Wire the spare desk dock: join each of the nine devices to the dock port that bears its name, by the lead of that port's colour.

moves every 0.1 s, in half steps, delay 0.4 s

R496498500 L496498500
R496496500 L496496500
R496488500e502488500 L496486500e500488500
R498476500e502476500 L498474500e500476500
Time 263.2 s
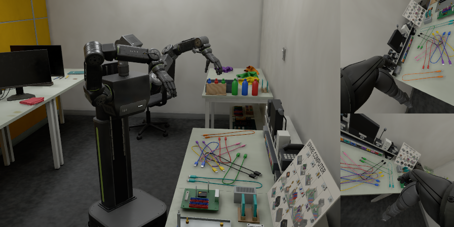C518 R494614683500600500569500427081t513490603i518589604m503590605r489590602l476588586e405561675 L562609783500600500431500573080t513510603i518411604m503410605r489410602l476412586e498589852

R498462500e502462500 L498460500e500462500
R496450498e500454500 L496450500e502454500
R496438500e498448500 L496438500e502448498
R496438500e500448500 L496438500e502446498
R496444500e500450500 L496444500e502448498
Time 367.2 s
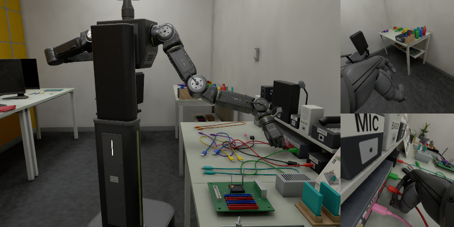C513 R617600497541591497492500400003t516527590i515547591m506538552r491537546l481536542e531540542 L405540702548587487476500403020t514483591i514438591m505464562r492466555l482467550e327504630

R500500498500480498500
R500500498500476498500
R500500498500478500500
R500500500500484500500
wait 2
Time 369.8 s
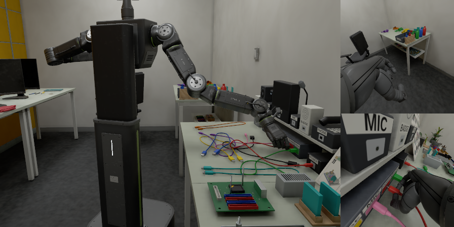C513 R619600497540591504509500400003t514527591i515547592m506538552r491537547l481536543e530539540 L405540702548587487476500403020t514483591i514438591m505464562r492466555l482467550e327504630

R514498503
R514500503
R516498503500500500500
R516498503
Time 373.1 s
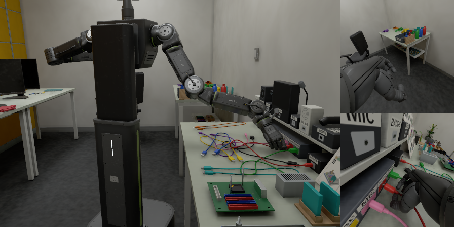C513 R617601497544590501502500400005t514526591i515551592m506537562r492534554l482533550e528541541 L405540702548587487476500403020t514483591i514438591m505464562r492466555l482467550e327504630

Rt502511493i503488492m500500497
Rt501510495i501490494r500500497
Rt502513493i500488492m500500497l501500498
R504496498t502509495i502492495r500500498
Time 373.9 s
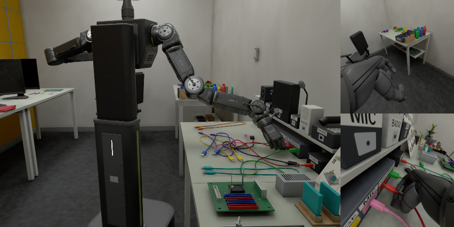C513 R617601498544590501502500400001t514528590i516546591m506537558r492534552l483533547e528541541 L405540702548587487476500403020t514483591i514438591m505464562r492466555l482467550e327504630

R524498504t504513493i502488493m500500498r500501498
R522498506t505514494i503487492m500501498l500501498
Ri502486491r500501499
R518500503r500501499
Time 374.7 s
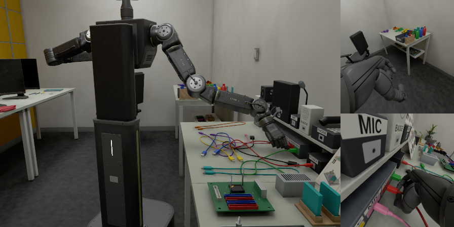C513 R619600497544590501501500400000t509532587i516545591m506538553r492535548l482534543e531540542 L405540702549586487476500403020t514483591i514438591m505464562r492466555l482467550e327504630

Rt506507499
Rt505506499i502491495
Rt504505499i501492496
Rt504504500i501493497
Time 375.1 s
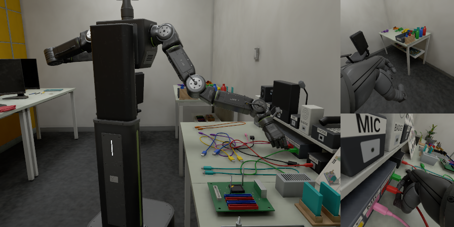C513 R618600497544590501502500400000t511532587i516544591m506538553r491536547l482535543e529540541 L405540702548587488476500403020t514483591i514438591m505464562r492466555l482467550e327504630

Ri500494497
Rt503502500i498497497m500499502r500500501l500500501
Rt503497502i499504499m500498506r500499503l500499502
Rt503494502i499508499m500499507r501498507l501498506
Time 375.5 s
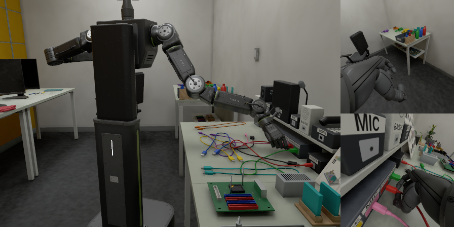C513 R618600497544590501501500400000t512532588i518545592m506538553r491536547l481535543e529540541 L405540702548587487476500403020t514483591i514438591m505464562r492466555l482467550e327504630

Rt504494502i499509500r500499504l501499504
Rt504495501i499506500m499500503r500500503
Rt505497501i500502500m499500503r500500502l500500501
Rl500500501
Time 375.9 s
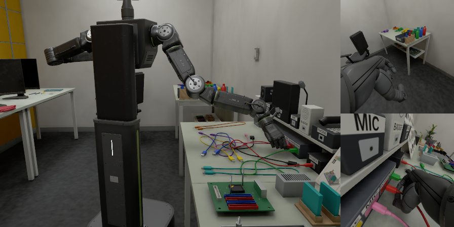C513 R618600497544590501502500400001t511529589i515548591m506536557r491535550l481534545e529540541 L405540702548587487476500403020t514483591i514438591m505464562r492466555l482467550e327504630

Rt505499501r500500502l500500501
Rt505499501l500500501
R504498500r500500501
R500494502t506500501r500499501e495498492
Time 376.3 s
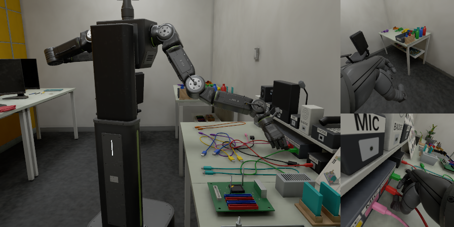C513 R618600497544590501502500400008t513524590i515554591m505536562r492534554l482534548e529540541 L405540702548587487476500403020t514483591i514438591m505464562r492466555l482467550e327504630

R496488504
R496490504t505501501
hold
hold
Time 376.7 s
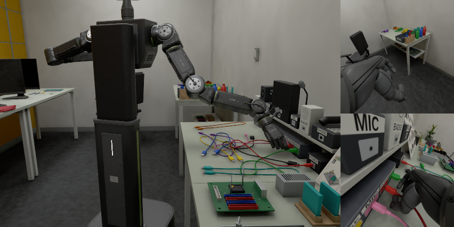C513 R618600498544590501502500400009t514524590i515554591m505536562r492534555l482534549e528540541 L405540702548587487476500403020t514483591i514438591m505464562r492466555l482467550e327504630

Rt502502500
Rt501502499
Rt499500499i500497500l501499501
Rt498500499i500495500
hold
Ri500495500
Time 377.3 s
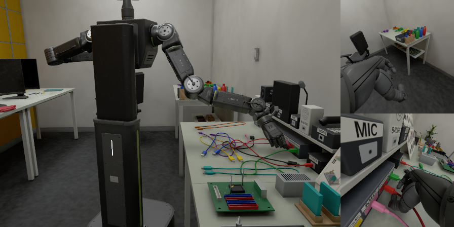C513 R617599498544590501502500400008t517524592i515554591m505536562r492534556l482534549e527541540 L405540702548587487476500403020t514483591i514438591m505464562r492466555l482467550e327504630

Rt501508497i501494497m500500499r500500499l500500499
Rt502518491i503486490m500500498r500500498l500500498
Rt504526484i505480483m500500497r500500497
Rt505525483i505480484l501500498
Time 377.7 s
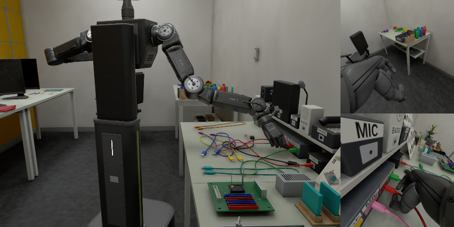C513 R617599498544590501502500400006t514524591i515550592m505536562r492533556l482533550e527541540 L405540702548587487476500403020t514483591i514438591m505464562r492466555l482467550e327504630

Rt505520487i504482487m500500497r500500498l501500498
Rt504519488i504483488r500500498
Rt501498502i500501502m500500504r500500503l500500503
Rt502507497i501494497m500500503r500501502l500500502
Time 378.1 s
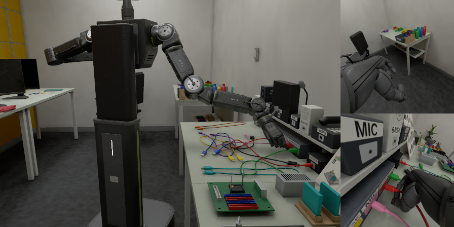C513 R617599498544590501502500400000t514534587i517543588m505536559r492533553l482533548e527541540 L405540702548587487476500403020t514483591i514438591m505464562r492466555l482467550e327504630

Rt503511494i502490494m500501499r500501499l500501499
R506504498t502508496i501493496m500500497l500500498
R508506497t502506498i500495498l500500498
R512508497t502504499i500497499m500500497r500500498l500500498
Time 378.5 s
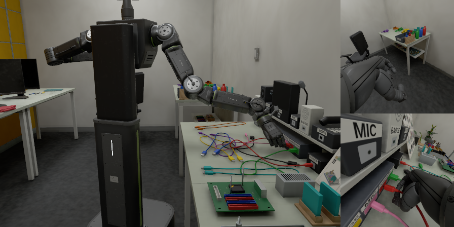C513 R617599498544590501502500400000t514534589i517543590m505536560r492533554l483533548e526541540 L405540702548587487476500403020t514483591i514438591m505464562r492466555l482467550e327504630

R516508497t502503500i500498500r500500498
R520506500t502502500i500499500r500500498
R524504500t503501500r500501499l500501499
R528502502m500500501l500501500
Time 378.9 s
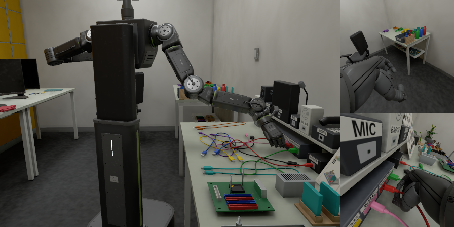C513 R617599498544590501502500400000t512534589i516542590m505536557r492534551l482533546e527540540 L405540702549587487476500403020t514483591i514438591m505464562r492466555l482467550e327504630

R528500504t505500501i500499500m500500502r500500501l500500501
R526500506i500499500m500500503r500500502l500500502
Ri500499500r500500502
R520502503i500500499m500500502r500500502l501500502
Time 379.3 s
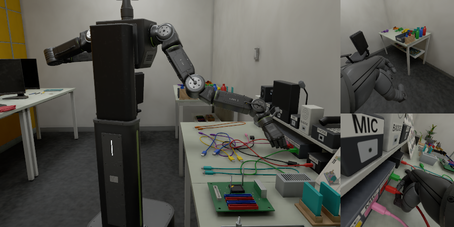C513 R618600497544590501501500400000t509534588i516543591m505537555r492534550l482534545e530539541 L405540702549586487476500403020t514483591i514438591m505464562r492466555l482467550e327504630

R516502499t509501502m500500502
R506502496r500499502
R494502496i500499500m500500502l500499501
R494502498t509502502
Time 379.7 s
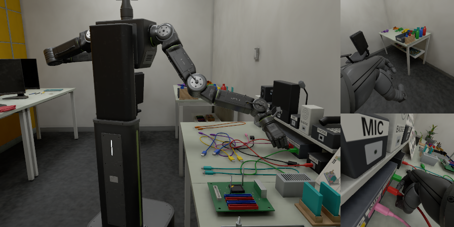C513 R619600498544590501502500400000t505532588i516543592m505536558r492535552l482534547e531539541 L405540702549586487476500403020t514483591i514438591m505464562r492466555l482467550e327504630

hold
Rt506500501i500504500m500500502r500500502l500500502
Rt506500501
Rt507500501
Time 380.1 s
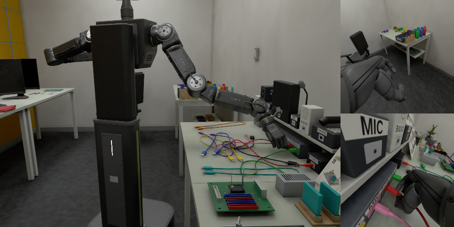C513 R619600497544590501502500400000t508532589i516544591m505536560r492534554l482533548e529540541 L405540702548587487476500403020t514483591i514438591m505464562r492466555l482467550e327504630

Rt507500501
R506502500t508501501
R504502500t508501501
R504504500t508501501
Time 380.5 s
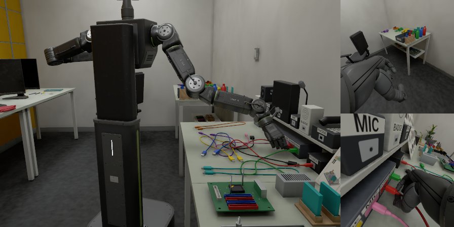C513 R618600497544590501502500400000t511532590i516547591m505536562r492534556l482533550e529540540 L405540702549587487476500403020t514483591i514438591m505464562r492466555l482467550e327504630

R506506500t508501501
R506504500
Rt507501501
hold
